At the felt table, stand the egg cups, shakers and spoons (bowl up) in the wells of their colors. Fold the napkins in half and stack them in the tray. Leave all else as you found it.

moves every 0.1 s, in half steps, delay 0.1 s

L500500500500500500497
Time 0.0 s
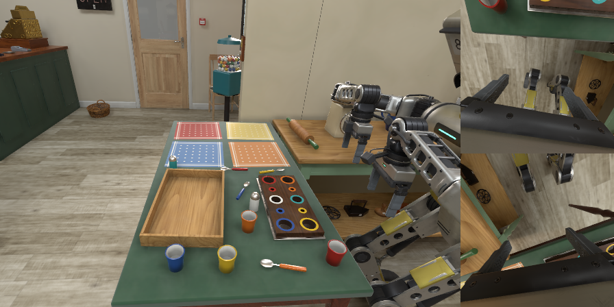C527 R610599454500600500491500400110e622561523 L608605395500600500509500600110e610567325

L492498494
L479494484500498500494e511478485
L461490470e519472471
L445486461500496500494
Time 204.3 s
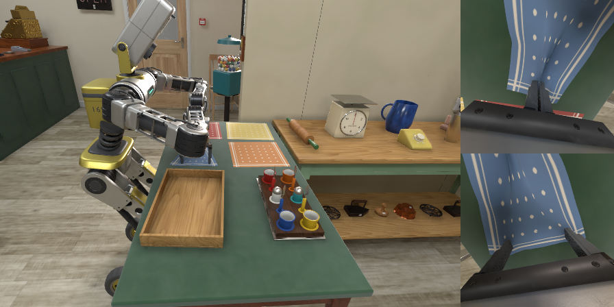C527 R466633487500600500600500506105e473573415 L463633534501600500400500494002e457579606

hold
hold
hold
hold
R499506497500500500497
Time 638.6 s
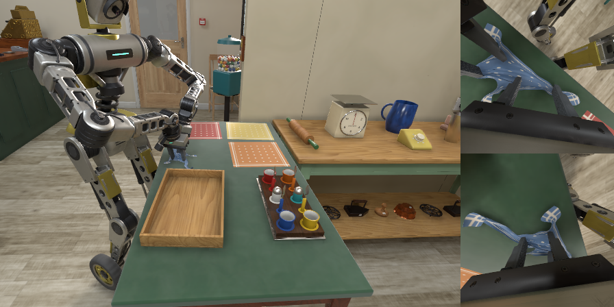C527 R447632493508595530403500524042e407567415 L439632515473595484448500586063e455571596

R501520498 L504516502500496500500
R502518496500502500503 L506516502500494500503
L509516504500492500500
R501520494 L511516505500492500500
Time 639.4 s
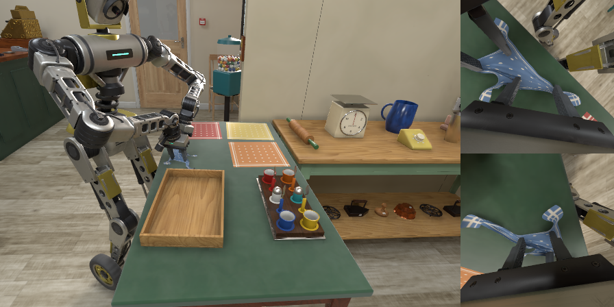C527 R447632493508595531403500524048e406567415 L441632515474595481441500581066e454570597

R504520486 L518518508501490498500
R505522485496500500504 L518518510502490496500
R505522485 L519518511502490496500
R504522486 L518518510502490496504
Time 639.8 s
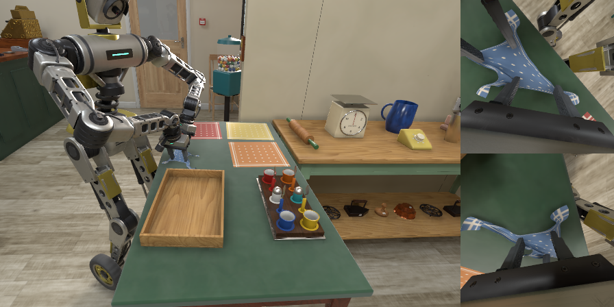C527 R448632492508595532403500524052e406567414 L443632516475595479436500577069e454569599

R505522485496502500500 L519518511502488496500
R505522483496502500505 L519518511501488498500
R505522483 L519518511501490498500
R505522485 L519518511502490496503
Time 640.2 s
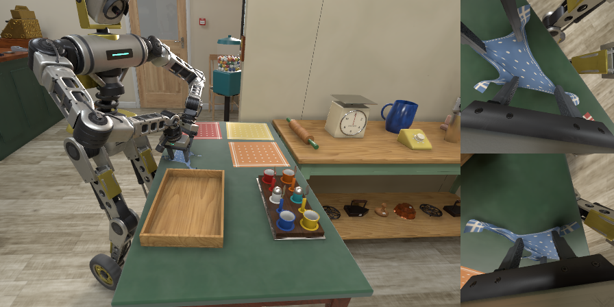C527 R448632491508594532403500524057e406567414 L446632517477594477430500571073e453568600

R505522483 L519518511503490497500
R505522483496502500504 L518518510503490497500
R505522483 L518518510503490497500
R503524484 L515518511503492497503
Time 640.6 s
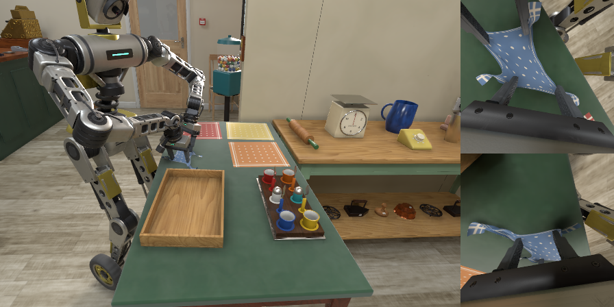C527 R449632490509594532403500525061e406567413 L448632518479595476425500566075e453567601

R503524484 L515518511501492498500
R503524484495502502503 L515518511501492498500
R503524482 L515518511503494497500
R503524484 L514520508503494497500
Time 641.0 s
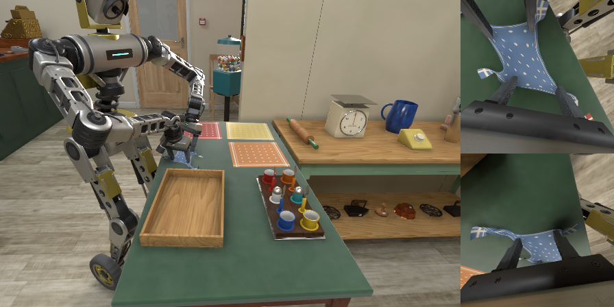C527 R449632490509594532403500525063e406567413 L450632518480594474421500562078e453566603

hold
L509520508
hold
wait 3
L508522508503500497503
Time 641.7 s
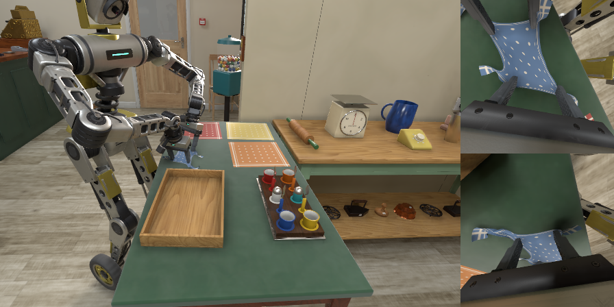C527 R450632490509594532403500525063e406566413 L450632518480594474420500560078e453565603

R502526486 L509522508503498497503
R502526486495502502503 L511524509503496497500
R503526484 L513524510503494497500
R501526483 L517524512503494497500
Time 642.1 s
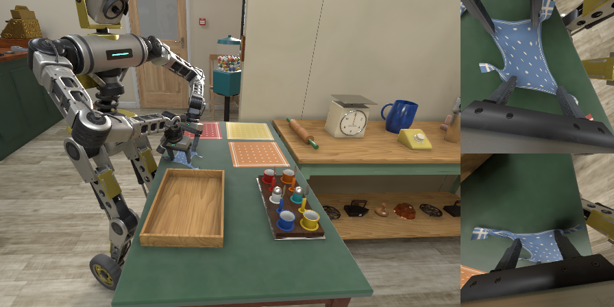C527 R450632489509594532403500525066e406566413 L451632518481594473419500559081e453565603

R503526484 L519524512503492497500
R503526482495502502504 L519522512503492497503
R503528482 L519522512503492497500
R502528481 L518522514503490497500
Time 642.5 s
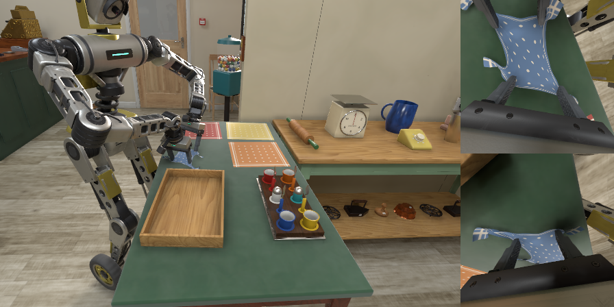C527 R450632489509594532403500525070e406566413 L453632519482594472416500554083e452565604

R504526480 L520522515503490497500
R504526480493502501504 L520522513503490497504
R504526480 L520522513503490497500
R502526479493502501503 L518522514505490498500
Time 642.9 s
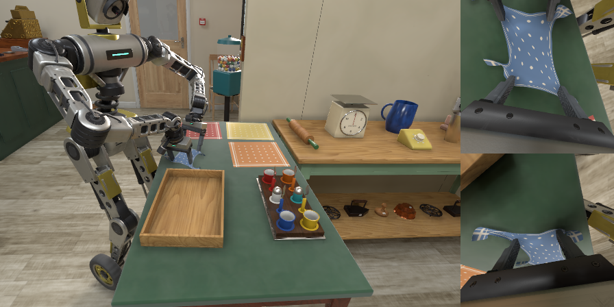C527 R451632488509594532403500526074e405566412 L455632520484594471412500548087e452564605

R505526478 L518522514505488498500
R503528477 L520522515505488498504
R505528478 L520522515505490498500
R505528478495502502504 L518522514503490497500
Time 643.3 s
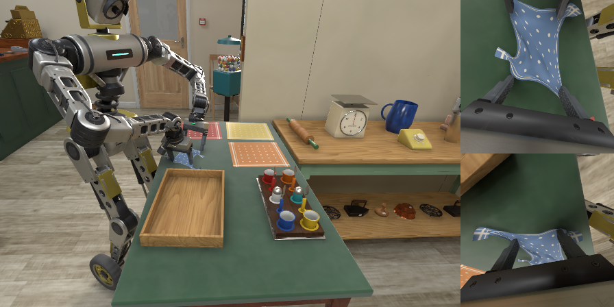C527 R451632487509594532403500526076e405566412 L458632521485594470409499541090e452563605

R505526478 L521522516503488497500
R502526479 L525522517504488495503
R504526480 L527522518504488495500
R503528482493502501504 L522522514505490498500
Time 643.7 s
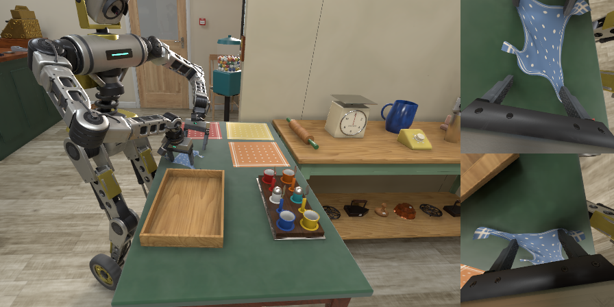C527 R452632486509594533403500526080e405566412 L460632522488594469406499535093e451562606

R504526480 L522522514506490496500
L524522515504490495503
R503528482 L523522517503490497500
L518524514504490495500
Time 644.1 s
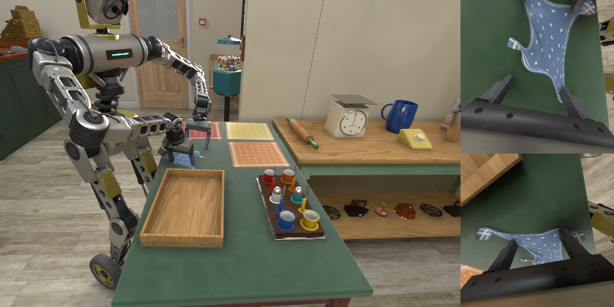C527 R452632485509594532403500526084e405566412 L462632522489594468405499530095e451562607

R503526482 L518524514506492496500
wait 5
R502528486
hold
R502526486 L514522513
R502520486 L514516513
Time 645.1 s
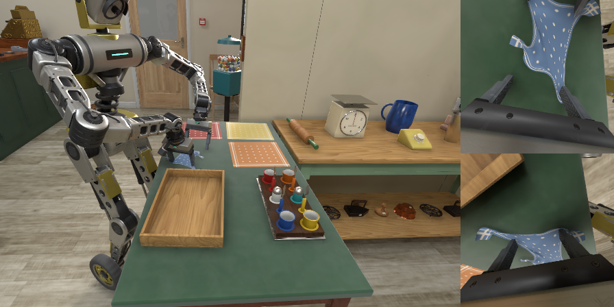C527 R453632485509594532403500526084e405565411 L462632522490594468404499528095e451561607

R501512483 L514508513
R501502483 L511498514
R499490482 L507486514
R496478485 L503476514
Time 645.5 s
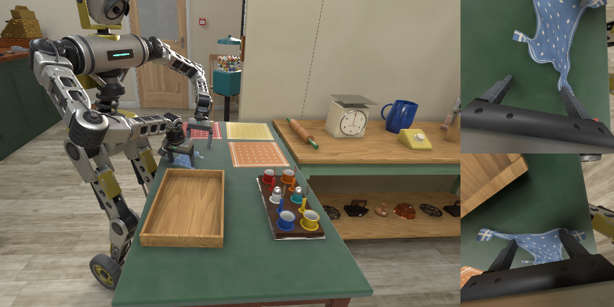C527 R453632483508595530404500527084e405565411 L464632524491595470404499527096e451561608

R496476485 L504476517
R496480485 L504480515
R497484488 L504484511
R498488490 L503488508
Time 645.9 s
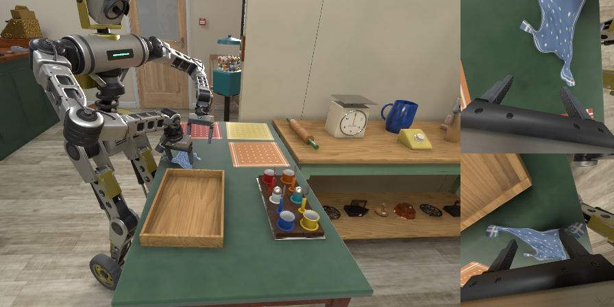C527 R452627480509595530404500527084e403562407 L465626527492595470404500526096e451555611

R499494493 L501492507
R499498497
R500500500
hold
hold
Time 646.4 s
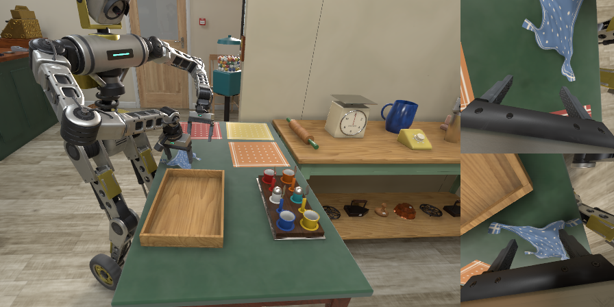C527 R452625478509595530404500527084e403561406 L465625528492595470404500527096e451553612

hold
R500502500500504500500 L495502491501506498494
R501502503497508501496 L486502481503512499484
R500502504497512503500 L478500471505520498500
R502502505495514502492 L474500465505526498489
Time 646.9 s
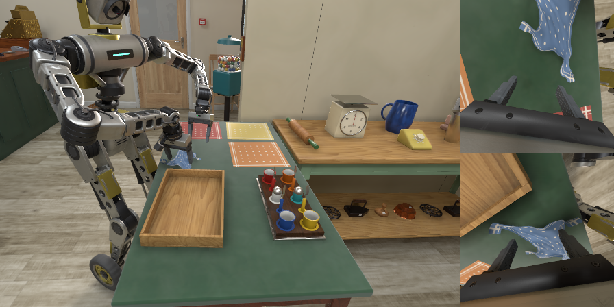C527 R452625479509595529404500529084e403561406 L464625526491595471405500531080e451555610

R503500503495516502500 L471502461505528498500
R500500504494516504496 L470502459506528496489
R500502504494516504500 L470500459506528496500
R502504505495516502500 L470502459506528496496
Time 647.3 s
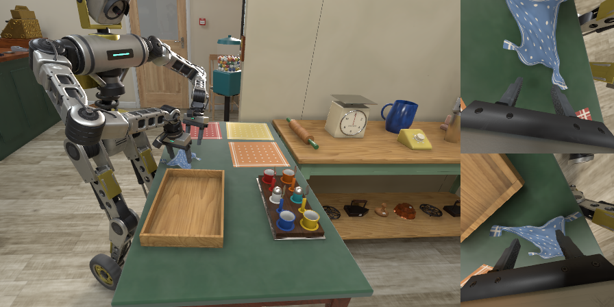C527 R452625479510597524408500540072e405562408 L458625518488597477413501549058e455564602

R500508504495514502500 L474510465505524498500
R500514504495510502500 L478516471503518499500
R501516503497506501500 L485518478503510499500
R502514501498504499500 L489514484501506498500
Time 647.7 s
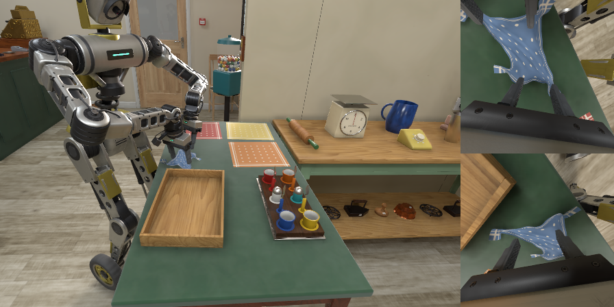C527 R452627481510598519413500549072e406563411 L452627511486598483423500564054e457571592

R500508500 L494508493
L498504499500502500500
hold
hold
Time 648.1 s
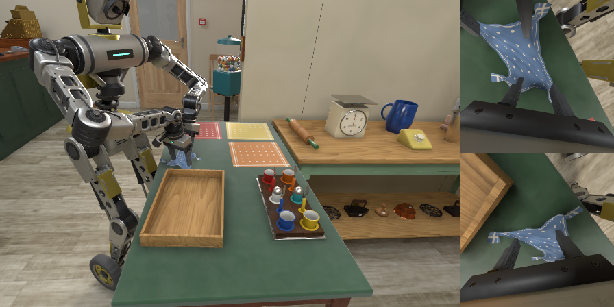C527 R452629481511598518414500551072e406564412 L451629509487598484425500566054e457573590

R500504500 L500504500
R500508500501500503500 L500506500
R500512500 L500510500
R499512502 L500514500502498501500
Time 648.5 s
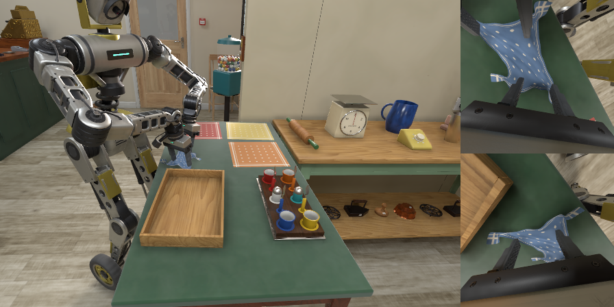C527 R452629481510598518414500551072e406565412 L451629509486598484425500566054e457574590

R497512501 L500514500
R500512500 L500510500
R501510498 L500508500
R500506500500500500497 L500506500
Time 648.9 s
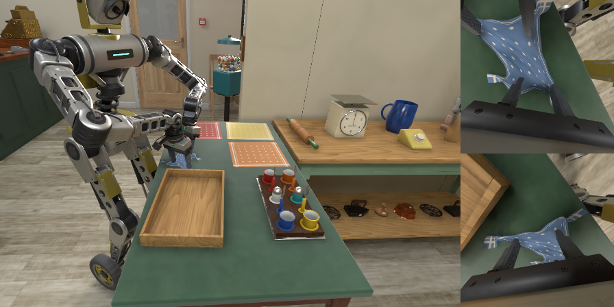C527 R452632481510598518414499551072e406566412 L451632509486598485424499565054e457574589

L500504500
hold
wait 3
R500508500499500502503 L500508500
R500514500 L500514500
